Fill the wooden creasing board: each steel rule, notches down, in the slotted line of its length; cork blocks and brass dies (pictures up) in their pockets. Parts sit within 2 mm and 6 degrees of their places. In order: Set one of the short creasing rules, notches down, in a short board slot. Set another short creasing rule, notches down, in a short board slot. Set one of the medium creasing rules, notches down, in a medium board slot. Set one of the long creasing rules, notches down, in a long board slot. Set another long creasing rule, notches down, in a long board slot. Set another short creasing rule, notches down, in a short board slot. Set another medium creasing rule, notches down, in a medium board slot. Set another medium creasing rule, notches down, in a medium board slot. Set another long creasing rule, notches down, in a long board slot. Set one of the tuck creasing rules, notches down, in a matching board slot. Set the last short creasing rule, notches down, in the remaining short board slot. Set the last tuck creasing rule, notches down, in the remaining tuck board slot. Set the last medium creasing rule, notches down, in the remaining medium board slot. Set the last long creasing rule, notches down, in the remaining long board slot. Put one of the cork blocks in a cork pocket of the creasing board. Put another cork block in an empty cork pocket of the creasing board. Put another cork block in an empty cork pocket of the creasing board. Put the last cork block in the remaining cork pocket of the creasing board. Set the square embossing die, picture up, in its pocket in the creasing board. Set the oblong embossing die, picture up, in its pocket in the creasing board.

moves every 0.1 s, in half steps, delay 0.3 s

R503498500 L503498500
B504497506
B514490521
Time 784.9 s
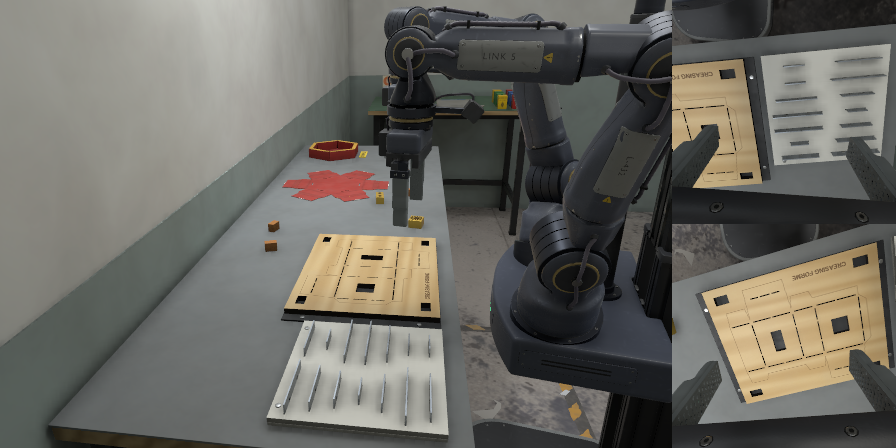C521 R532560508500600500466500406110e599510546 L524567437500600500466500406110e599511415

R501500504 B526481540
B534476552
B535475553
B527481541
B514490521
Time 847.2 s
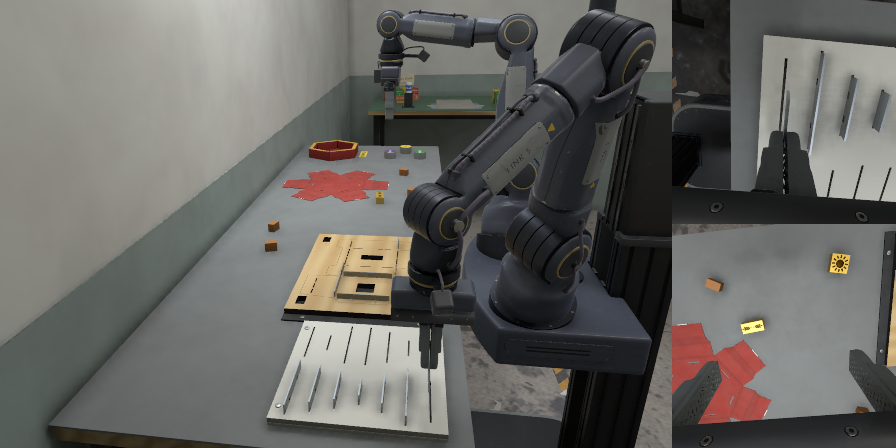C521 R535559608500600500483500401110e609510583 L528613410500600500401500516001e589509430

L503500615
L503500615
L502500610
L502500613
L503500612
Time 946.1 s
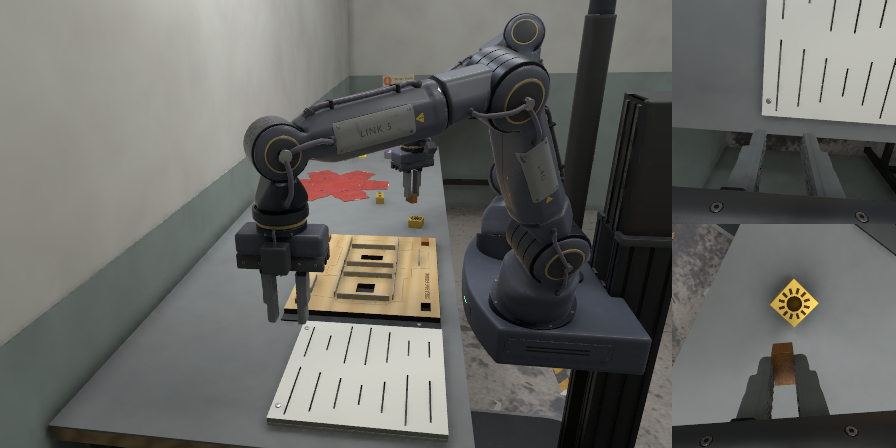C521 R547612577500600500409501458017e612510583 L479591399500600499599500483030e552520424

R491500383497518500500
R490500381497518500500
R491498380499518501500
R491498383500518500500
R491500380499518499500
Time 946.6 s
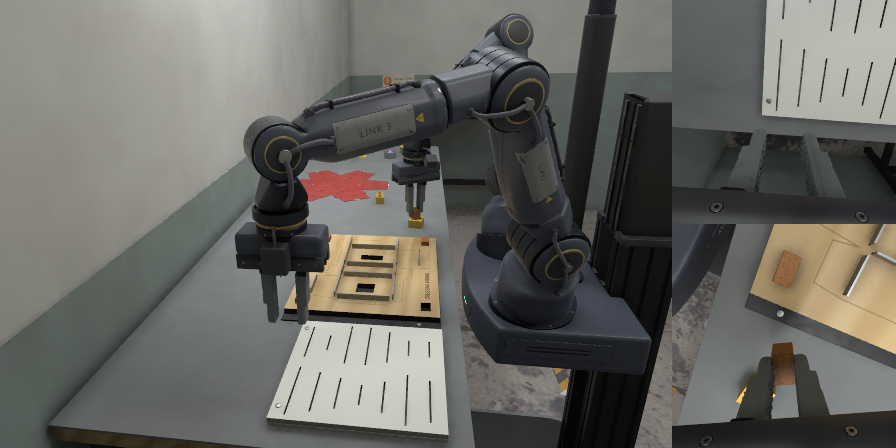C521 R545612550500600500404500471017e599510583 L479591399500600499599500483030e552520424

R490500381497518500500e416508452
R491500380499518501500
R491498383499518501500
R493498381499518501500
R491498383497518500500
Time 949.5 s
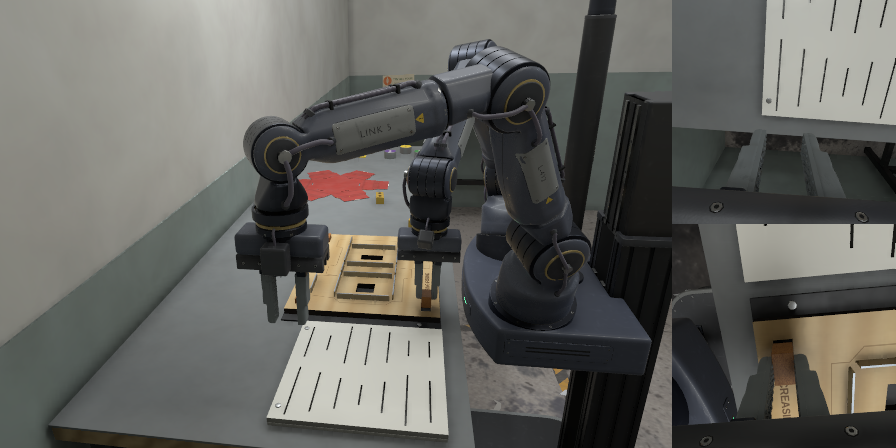C521 R537620463500600500401500516017e569521522 L479591399500600499599500483030e553520424

R501512501e503504491
R501512501e503504491
R503510500
R503510500
R501510501
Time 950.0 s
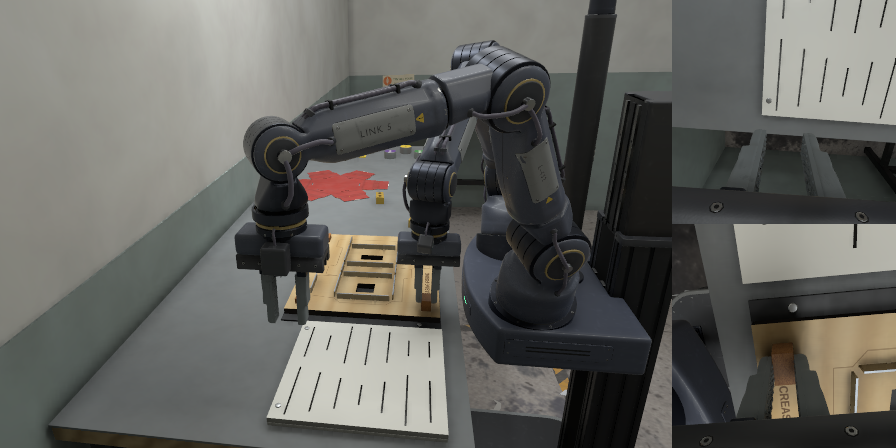C521 R537622463500600500401500516017e570521520 L479591399500600499599500483030e552520424

R501508501
hold
hold
R501498501
hold
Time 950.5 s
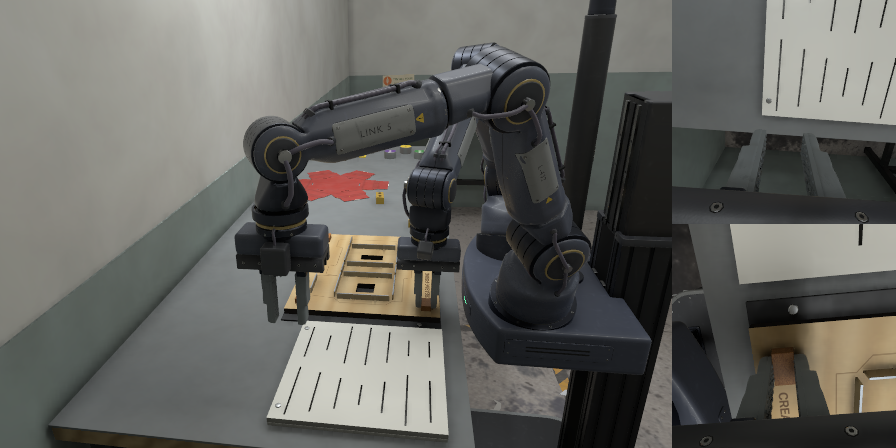C521 R537625463500600500401500516017e570522519 L479591399500600499599500483030e552520424

hold
hold
R501498501500500500513
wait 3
R504496501
R504484501
R504468510499496501524
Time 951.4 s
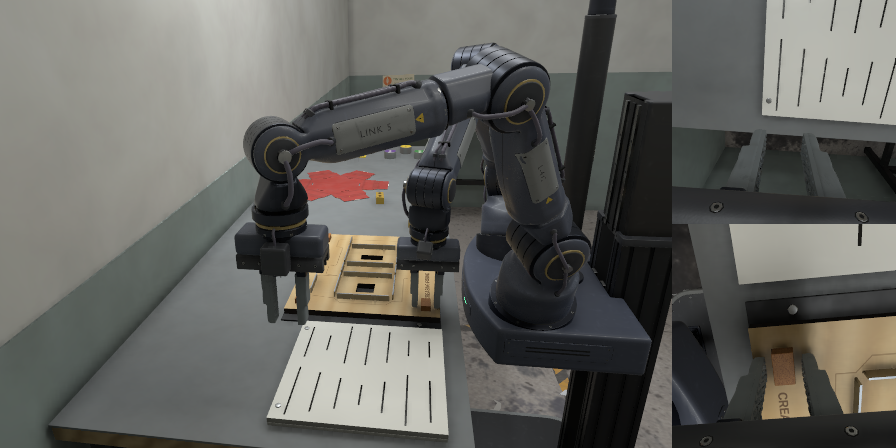C521 R537625463500600500401500516030e570522519 L479591399500600499599500483030e553520424

R506458540497484500500
R510460573500470500500
R511472600500464500500
R513486610500462500500
R515496614501462499500
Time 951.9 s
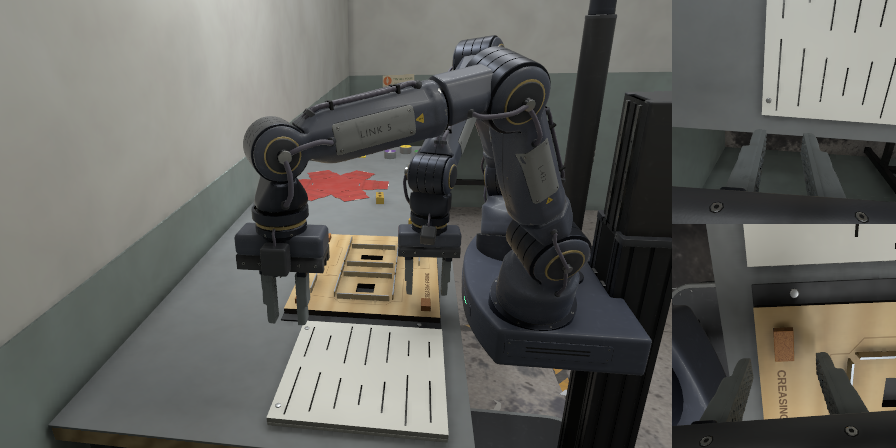C521 R538617470500600499400500506054e572517528 L479591399500600499599500483030e553520424

R513498616501460499500
R513498613500462500500
R515498614500462500500
R515500614501462501500
R515500617503460500500
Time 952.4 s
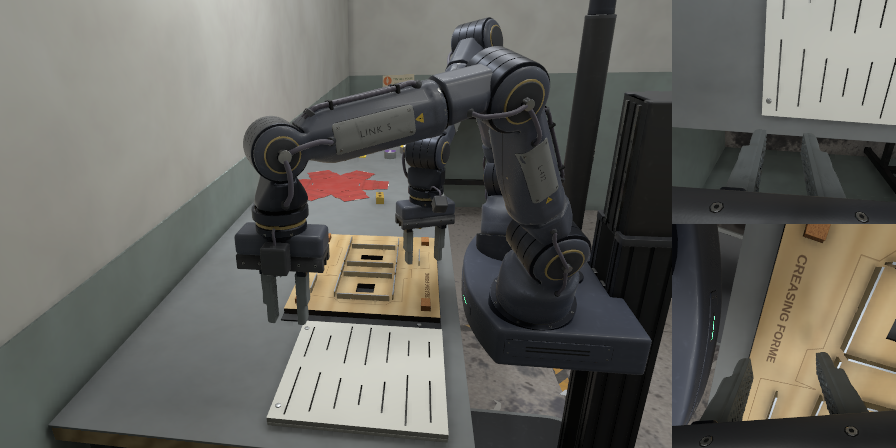C521 R541616499500600499404500471054e577510551 L479591399500600499599499483030e552520424

R515500614501460499500
R515498614501460499500
R515498614500460500500
R515498614501462501500
R513500613501462501500
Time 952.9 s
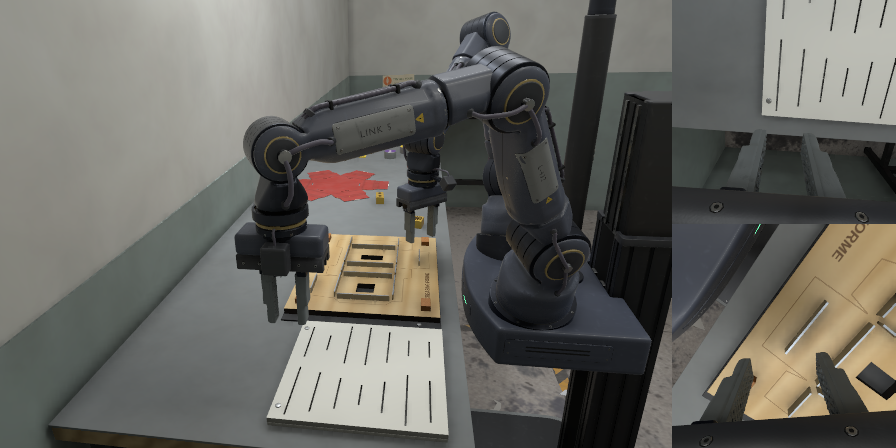C521 R545616528500600499420500440054e589509571 L479591399500600499599499483030e552520424

R513500613501462499500
R513500616501460499500
R513502613501462501500
R511508597501466501500
R508514578503472500500
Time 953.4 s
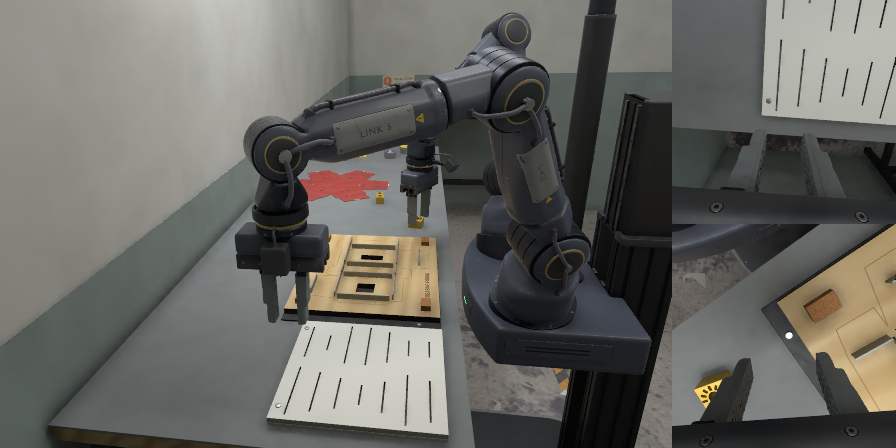C521 R548616557501600499445500416054e605510582 L479591399500600499599499483030e552520424

R505518549501480499500
R502518524500490500500
hold
R503504503501498501500
hold
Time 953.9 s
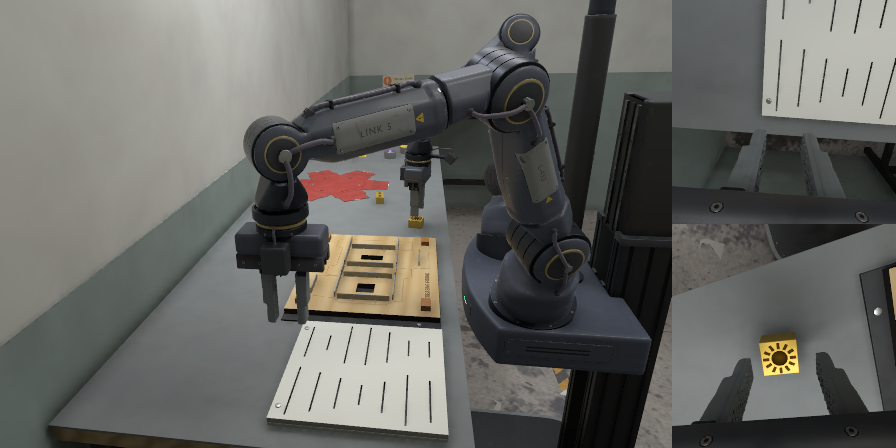C521 R550620574500600499464500407054e609510583 L479591399500600499599500483030e552520424

hold
R500498500
hold
R500506500
R501520501
R501526501
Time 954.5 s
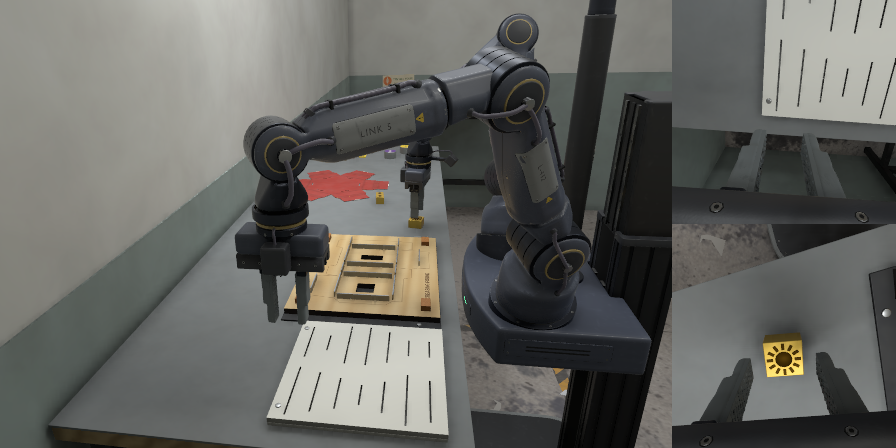C521 R550620575500600500465500406054e609510583 L479591399500600499599500483030e552520424

R501524501
R501516501
hold
hold
R503500500500500500460
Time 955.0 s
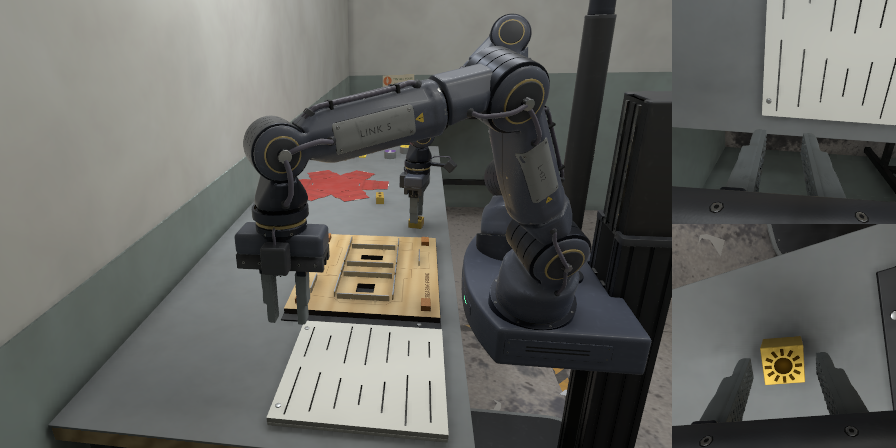C521 R550625575500600500465500406054e603510583 L479591399500600499599500483030e552520424

R501500499500500500460
R501500499500500500460
R501498501
R501498501500500500460
hold
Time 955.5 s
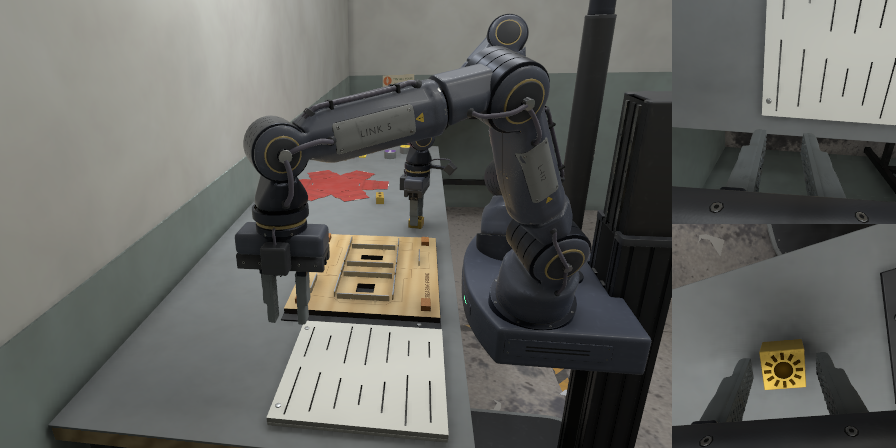C521 R550626575500600500465500406040e603510583 L479591399500600499599500483030e552520424

hold
R501488501
R501470501
R494450483
R484432456500496500500
R472440428500494500500
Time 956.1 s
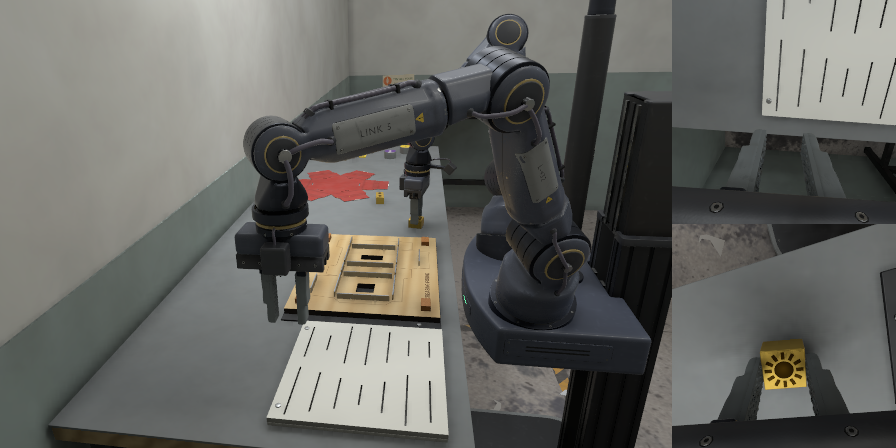C521 R550624575500600500465500406036e605510583 L479591399500600499599499483030e552520424

R463464409500494500500
R455486395500494500500
R454496392499494501500
R456498390499494501500
R456498393499494501500
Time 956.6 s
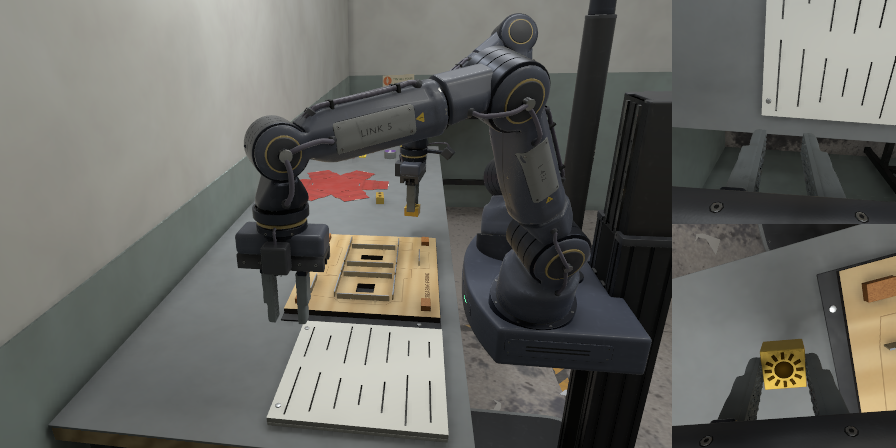C521 R543612559500600501468501405036e601510581 L479591399500600499599500483030e552520424

R453498390497494500500
R456498393497494500500
R454498392500494500500
R456498393500494500500
R456498393499492501500
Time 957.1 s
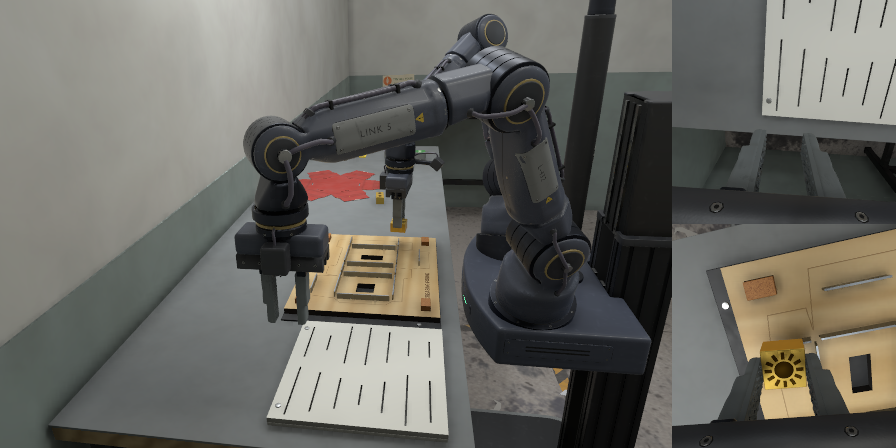C521 R531612531501600500473500404036e580511570 L479591399500600499599500483030e553520424

R456498393499492501500
R454500392499494501500
R455502395499494501500
R459512404499494501500
R466524420499494501500
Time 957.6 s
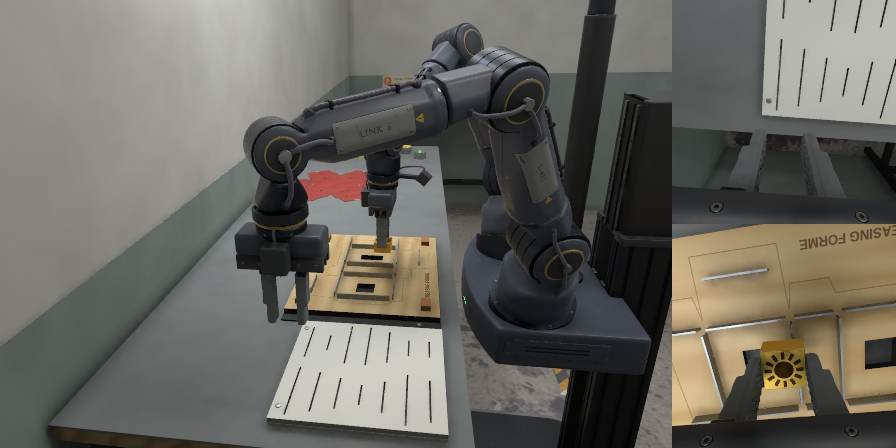C521 R517612500501600500480501402036e563517551 L479591399500600499599500483030e553520424

R478532448
R491532478
R499520499
hold
R503498503
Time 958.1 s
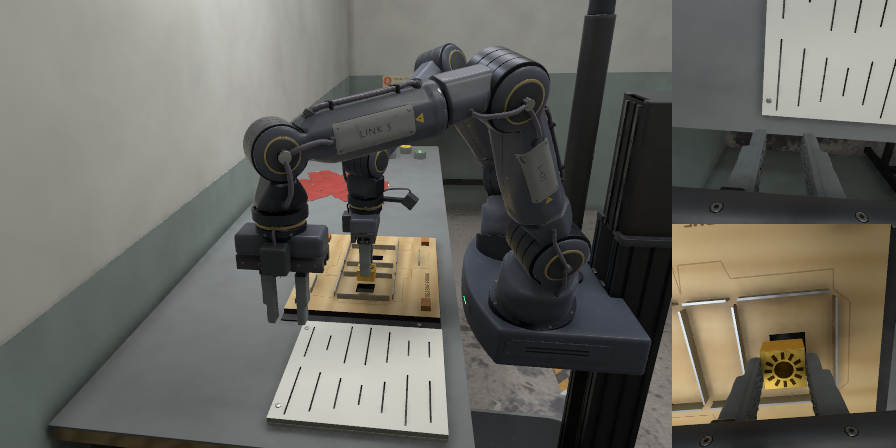C521 R510618482500600500484500401036e554525537 L479591399500600499599500483030e553520424

R503498503
hold
R503498503
R503500503
R503504503
R501508504
R503510503
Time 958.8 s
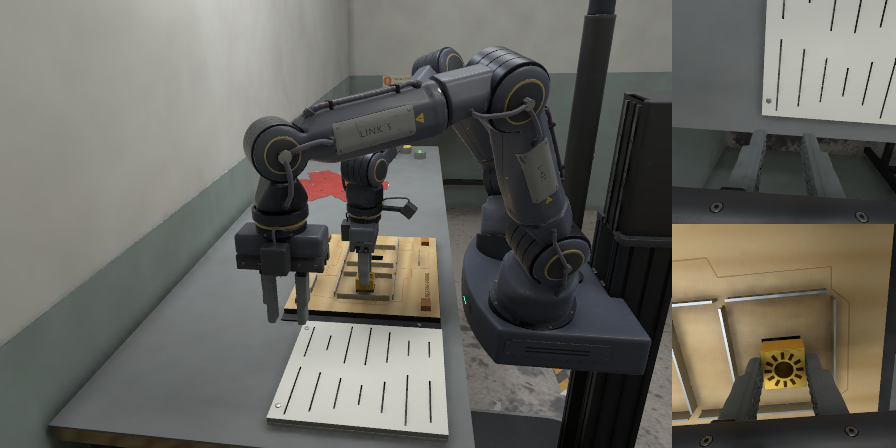C521 R510620483500600500483500401036e554525537 L479591399500600499599500483030e553520424

R501510501
R501508501
R503508503
R503508503
R501508501
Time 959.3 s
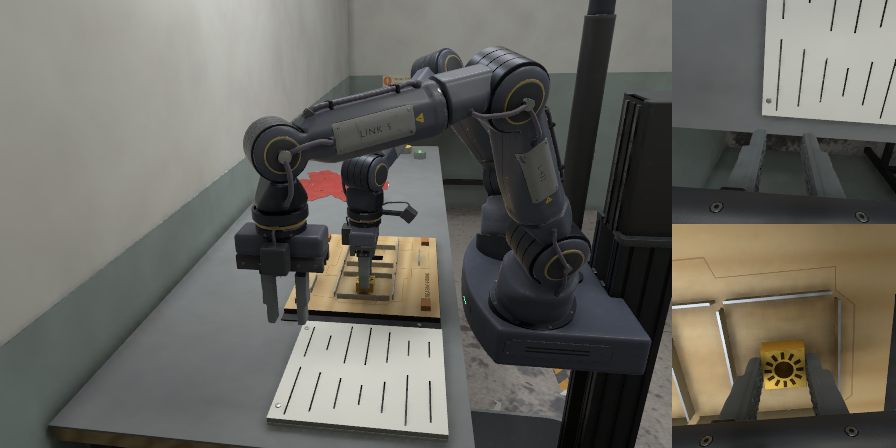C521 R510623483500600500483500401036e553526537 L479591399500600499599500483030e553520424

hold
hold
R501498501
hold
hold
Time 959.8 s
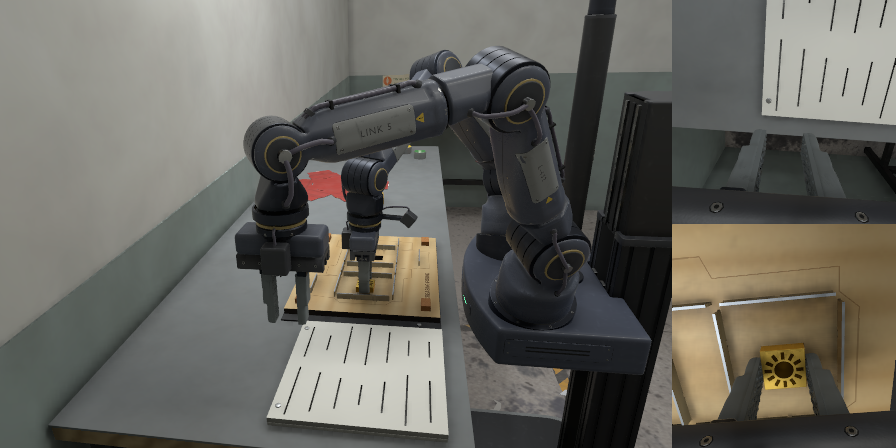C521 R510625483500600500483500401036e552527536 L479591399500600499599500483030e553520424

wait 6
R501498501500500500513
hold
hold
hold
hold
hold
R503490503
R503474503
R506462523500508500494
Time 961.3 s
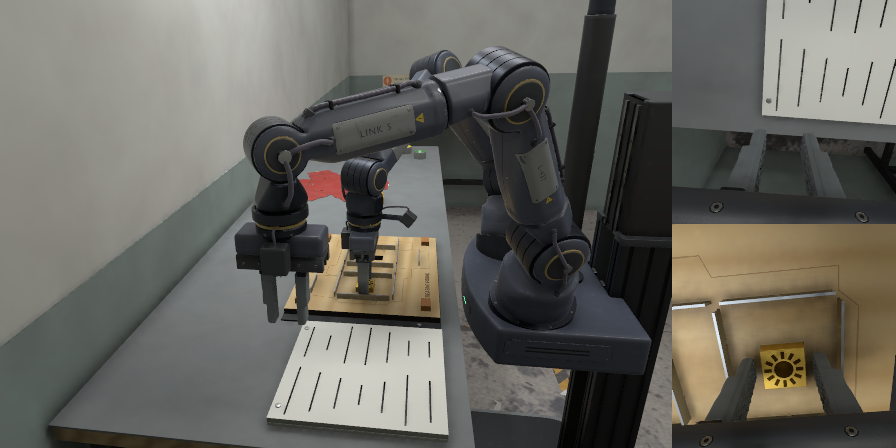C521 R510625483500600500483500401049e552527536 L479591399500600499599500483030e553520424

R511458561500520500500
R516466596500530500500
R517480614500534500500
R519492621500534500500
R517498620500532500500
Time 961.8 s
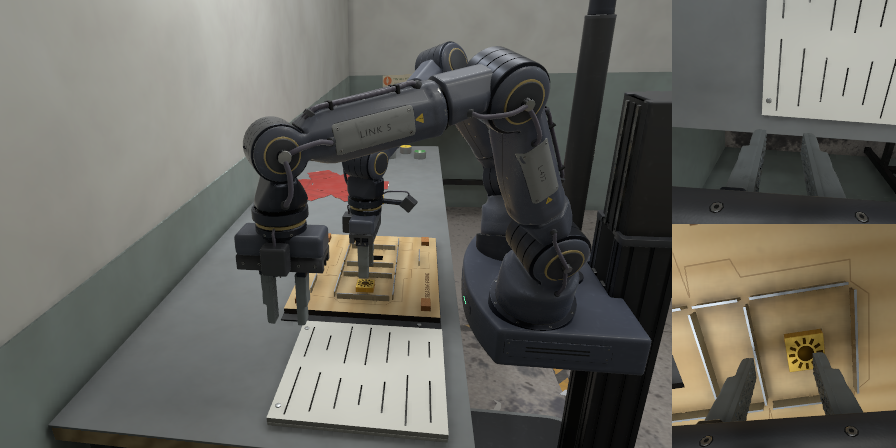C521 R511617493500600500472500404043e558521544 L479591399500600499599499483030e553520424

R517498623501534499500
R517498623501534499500
R519498624501534501500
R519498619501532501500
R519498621501534499500
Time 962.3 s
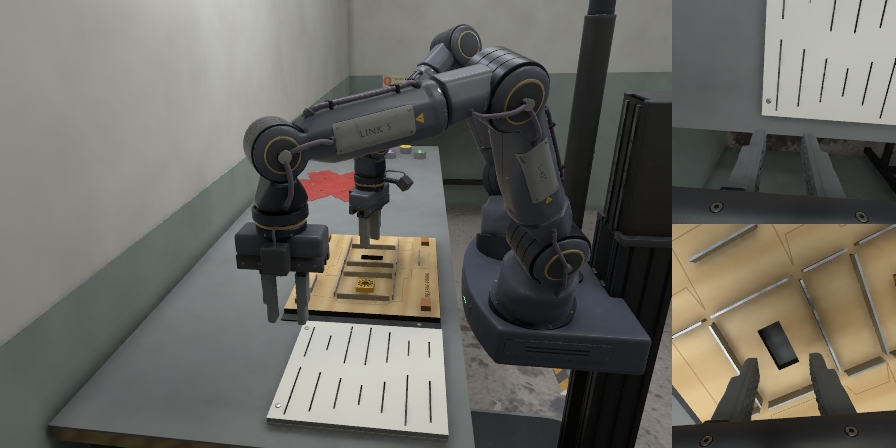C521 R515616525500600500444500417043e569514562 L479591399500600499599499483030e553520424

R516500621501534499500
R516500619500532500500
R517500620500532500500
R520498623500534500500
R519498621501534499500
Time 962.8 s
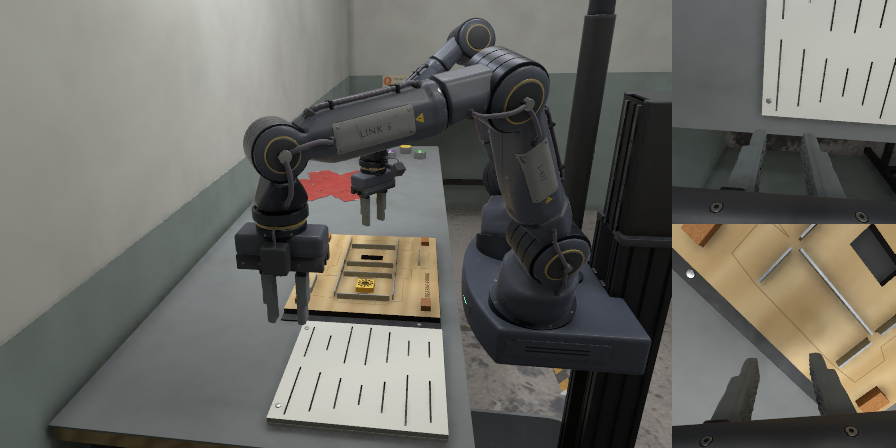C521 R520616555500600500423500437043e580511574 L479591399500600499599499483030e552520424

R517498620503534500500
R516500621501534501500
R516500621501534501500
R517498620500534500500
R517500620500534500500
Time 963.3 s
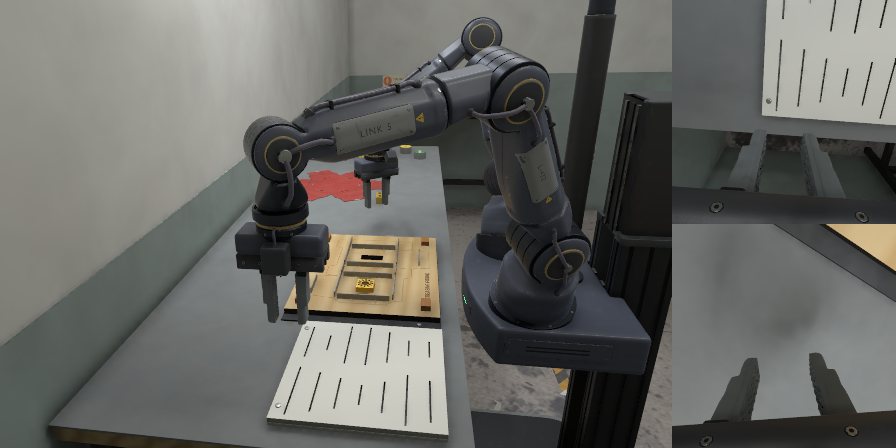C521 R524616586500600500407500463043e588511581 L479591399500600499599500483030e552520424

R519500619500532500500
R517504614501532499500
R516510602501528499500
R511516572501520501500
R509520542501514501500
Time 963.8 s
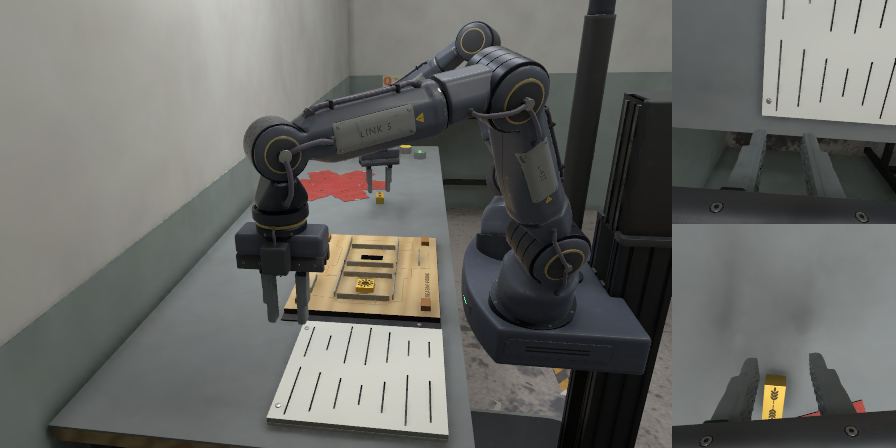C521 R528616617500600499400500492043e586514586 L479591399500600499599500483030e552520424

R503516517
hold
hold
hold
R503500500
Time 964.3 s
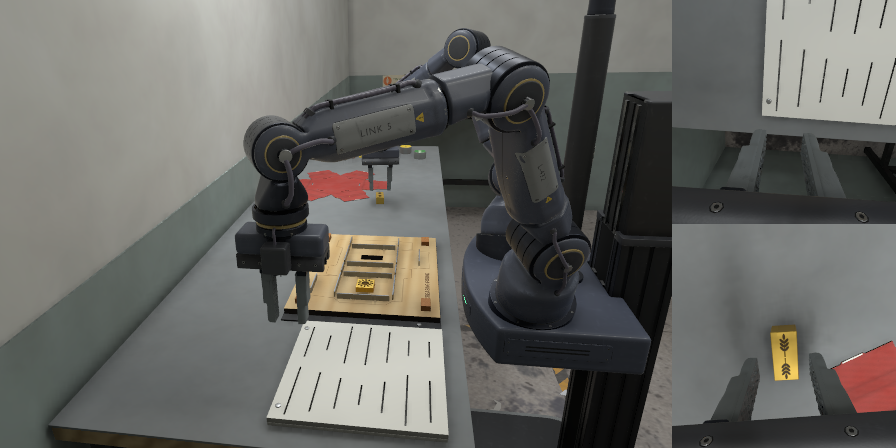C521 R530620628500600500400500503043e581516589 L479591400500600499599500483030e553520424

R503506500500502500500
R501518499500504500500
R500526497500506500500
R501526499
R503518500
